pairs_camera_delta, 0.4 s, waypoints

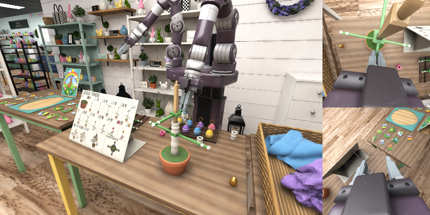R -284 -375 1090, -70 72 2, -33 -34 88, 56. L 93 3 653, -24 97 8, -74 -24 63, 7. Base. Camera 1269, -1 -93 -36

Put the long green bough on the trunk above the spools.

R: position x=+1 y=+0 z=+0 rotation rx=+0.0 ry=+0.0 rz=+0.1 | L: position x=+1 y=+25 z=+11 rotation rx=-0.1 ry=+0.0 rz=+0.2 grip=-7 | base forward=+0 left=+0 turn_left=+0.0
